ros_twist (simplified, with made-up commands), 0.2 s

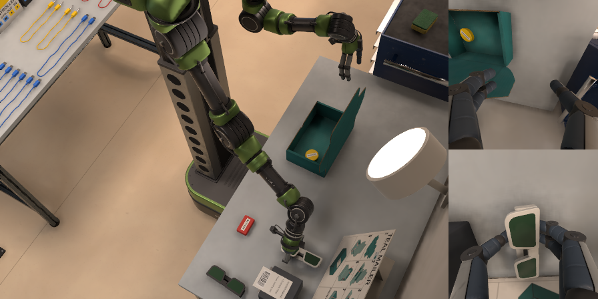R 538 -430 18, 1 0 -100, -3 100 0, 31, tips 0 -23 144, 12 25 146, -12 25 146. L 443 250 230, 23 -21 -95, 7 98 -20, 90, tips 0 54 146, 12 -53 146, -12 -53 147. Base. Camera 821 -954 1832, -34 37 -86, 85 51 -12

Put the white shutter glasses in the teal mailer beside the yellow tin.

right_twist: {linear: {x: 0.000, y: 0.000, z: 0.076}, angular: {x: 0.00, y: 0.00, z: 0.00}}
right_gripper: {position: 0.016}
right_thumb: {thumb_x: 0.000, thumb_y: 0.000, thumb_z: 0.000}
right_index: {index_x: 0.000, index_y: 0.000, index_z: 0.000}
right_middle: {middle_x: 0.000, middle_y: 0.000, middle_z: 0.000}
left_twist: {linear: {x: 0.000, y: 0.000, z: 0.000}, angular: {x: 0.00, y: 0.00, z: 0.00}}
left_gripper: {position: 0.091}
left_thumb: {thumb_x: 0.000, thumb_y: 0.000, thumb_z: 0.000}
left_index: {index_x: 0.000, index_y: 0.000, index_z: 0.000}
left_middle: {middle_x: 0.000, middle_y: 0.000, middle_z: 0.000}
cmd_vel: {linear: {x: 0.000, y: 0.000}, angular: {z: 0.00}}
